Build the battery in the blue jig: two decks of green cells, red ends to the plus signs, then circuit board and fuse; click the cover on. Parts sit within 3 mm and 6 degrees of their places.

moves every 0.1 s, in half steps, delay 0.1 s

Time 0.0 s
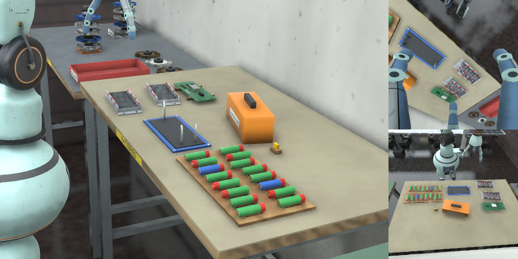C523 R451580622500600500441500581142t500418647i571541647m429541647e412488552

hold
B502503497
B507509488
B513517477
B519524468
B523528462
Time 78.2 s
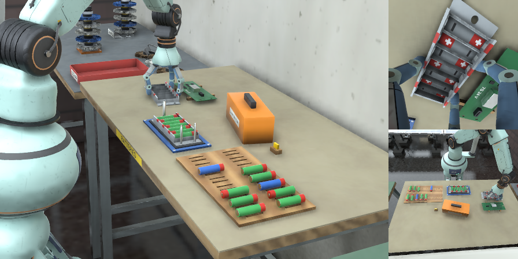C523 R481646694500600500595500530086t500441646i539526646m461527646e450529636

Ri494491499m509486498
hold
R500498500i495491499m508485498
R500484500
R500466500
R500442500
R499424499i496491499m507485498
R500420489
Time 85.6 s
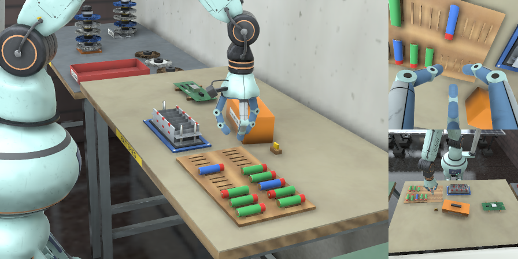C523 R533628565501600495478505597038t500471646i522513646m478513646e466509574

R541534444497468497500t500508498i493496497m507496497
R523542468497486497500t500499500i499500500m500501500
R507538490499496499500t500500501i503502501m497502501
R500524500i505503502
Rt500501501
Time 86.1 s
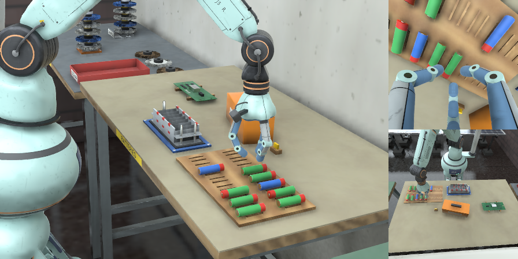C523 R540637554502600494458506591035t500472646i521512646m479512646e475517568

Rt500501500
hold
R501502501
R500514503
R501528504
R500534503
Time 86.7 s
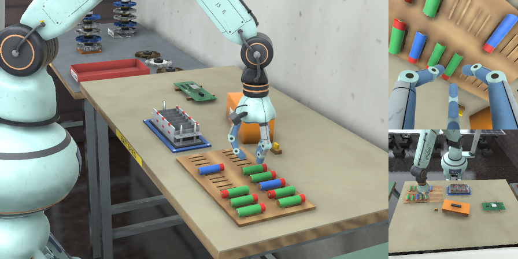C523 R540638555503600494458507591036t500474647i522513646m478513646e476518568

R500534500499498499500t500505500i496498500m504497500
R500522500
R500510500t500505500i496497500
Rt500501500i496497500m504498500
R499502501i496497500m504498500
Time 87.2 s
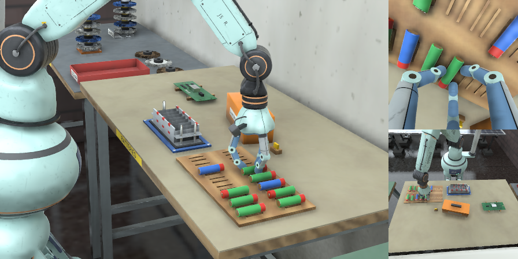C523 R540645555503600493458507590029t500477647i519511647m481511647e479522568

R498500504i496498500m504498500
R498500504i495498500m504497500
Ri496498500m504497500
Ri496497500m504497500
Ri496497500m505498500
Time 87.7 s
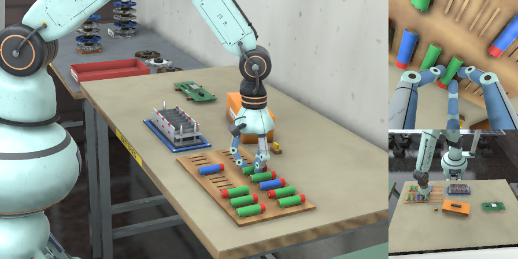C523 R540645555504600493458507590021t500476647i514508647m486508647e478522569

Ri495497500m505497500
Rt500502499i495497499m505497499
Ri494496499m505496499
Ri494496499m502498499
hold
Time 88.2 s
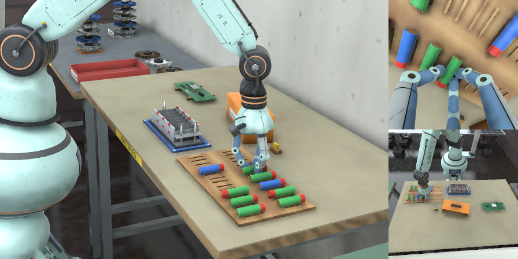C523 R540645556503600493458507590016t500475647i509506647m491506647e478522569

Rt500506498i496496497m505496497
Rt500510496i491493493m510493494
Rt500514494i486490489m515490490
hold
Ri488490491
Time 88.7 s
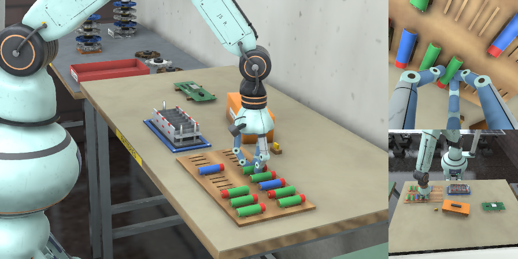C523 R540645556503600494458507590011t500476647i505506646m493506646e478522569

hold
hold
R500484500
R500462500
R497436503m512491492
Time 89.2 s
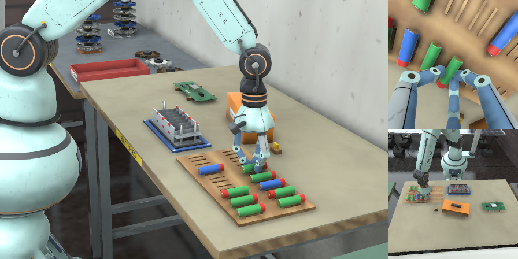C523 R540643556503600494458507590010t500476646i505505646m494505646e478521569

R493418510
R477428532501500501500
R461448555504500502500
R446474571507502502500
R439492581510502502500
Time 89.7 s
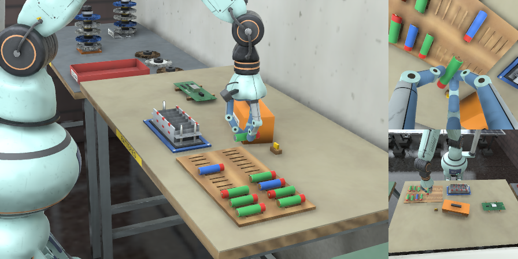C523 R534626564503600495458506590010t500476646i505505646m494505646e467510572

R434500585514500503500
R434500585517500504500
R436500584520500504500
R436500584520500504500
R434500585518500505500
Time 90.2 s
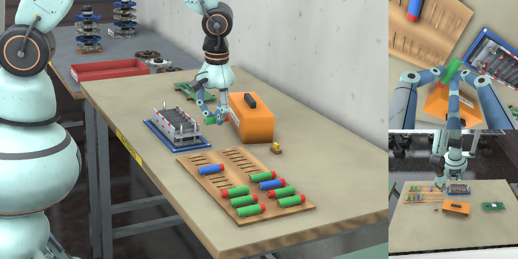C523 R516626588501600509458492591010t500476646i505505646m494505646e456502579

R434500585517500504500
R434500585517500504500
R434500585517502504500
R434500585515500502500
R436500584513500502500
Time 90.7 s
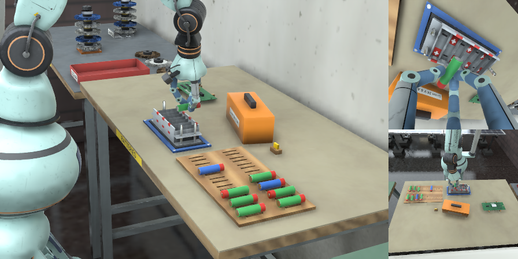C523 R498626611499597524459478589010t500476646i505505646m494505646e447498584

R442502578
R449508569
R467520544t500512496i487491491m513492492
R485528519
R497520506
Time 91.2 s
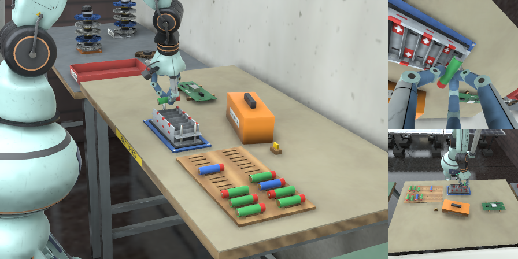C523 R485629628498596527460474588010t500476647i505505646m494505646e443497589

Ri488491492m512491492
Rt500513495
hold
R501502501
R498510507
